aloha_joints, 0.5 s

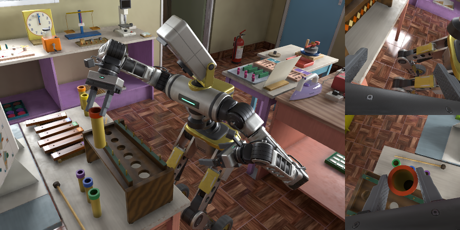R joints 123 23 -83 82 -88 84 42, 531 -44 1126, 59 21 -78, 34 -94 1, 45. L joints -9 57 41 131 -47 97 -42, 245 239 948, -1 -85 -52, -100 -1 3, 110. Torso joints 264. Base. Camera 921 652 1599, -62 -57 -53, -69 72 4
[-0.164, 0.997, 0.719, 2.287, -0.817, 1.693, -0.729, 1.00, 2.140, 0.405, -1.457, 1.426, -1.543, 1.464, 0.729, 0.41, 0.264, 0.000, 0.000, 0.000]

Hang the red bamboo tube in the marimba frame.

[-0.163, 0.998, 0.720, 2.287, -0.816, 1.692, -0.728, 1.00, 2.100, 0.202, -1.367, 1.363, -1.464, 1.382, 0.555, 0.32, 0.264, 0.000, 0.000, 0.000]
